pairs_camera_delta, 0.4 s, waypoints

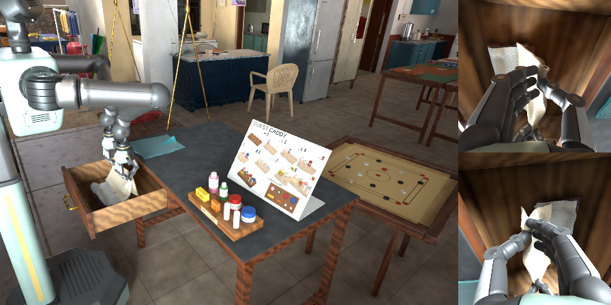R -481 114 1452, -3 90 44, -79 24 -56, 2, tips 0 -16 143, 23 -5 145, 0 4 148, -23 4 145. L -585 48 1569, -3 89 45, 79 -25 56, 2, tips 0 16 144, 23 -3 145, 0 -4 148, -23 4 145. Base. Camera 1565, 4 -89 -45

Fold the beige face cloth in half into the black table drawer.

R: position x=+2 y=-2 z=+0 grip=-2 thumb thumb_x=+0 thumb_y=+5 thumb_z=-2 middle middle_x=+0 middle_y=-9 middle_z=-4 ring ring_x=+0 ring_y=-1 ring_z=+0 | L: position x=+2 y=-2 z=+1 grip=-2 thumb thumb_x=+0 thumb_y=-5 thumb_z=-2 index index_x=+0 index_y=+0 index_z=+0 middle middle_x=+0 middle_y=+8 middle_z=-4 ring ring_x=+0 ring_y=+0 ring_z=+0 | base forward=+0 left=+0 turn_left=+0.0
